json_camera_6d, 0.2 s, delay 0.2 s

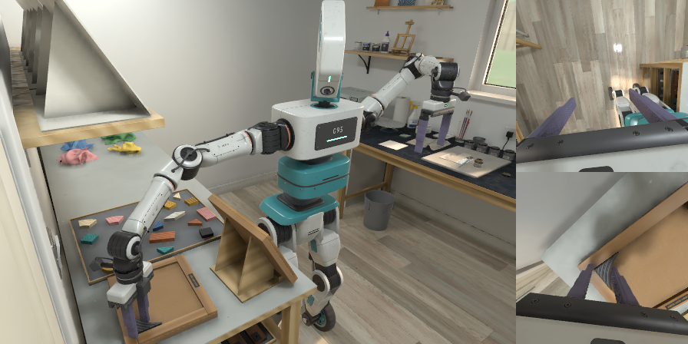R -320 412 934, -1 91 41, 26 -39 88, 45. L 624 -96 1257, -1 91 41, -83 22 -51, 128. Base. Camera 804, 1 -91 -41
{"right": {"position": [-0.320, 0.412, 0.934], "rotation": [-0.965, -0.110, 0.237, 0.261, -0.390, 0.883], "gripper": 0.045}, "left": {"position": [0.624, -0.096, 1.257], "rotation": [0.554, 0.345, -0.758, -0.833, 0.221, -0.508], "gripper": 0.128}, "base": [0.000, 0.000, 0.000]}

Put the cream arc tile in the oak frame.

{"right": {"position": [-0.320, 0.380, 0.919], "rotation": [-0.965, -0.110, 0.237, 0.261, -0.390, 0.883], "gripper": 0.045}, "left": {"position": [0.624, -0.096, 1.258], "rotation": [0.554, 0.345, -0.758, -0.833, 0.221, -0.508], "gripper": 0.128}, "base": [0.000, 0.000, 0.000]}
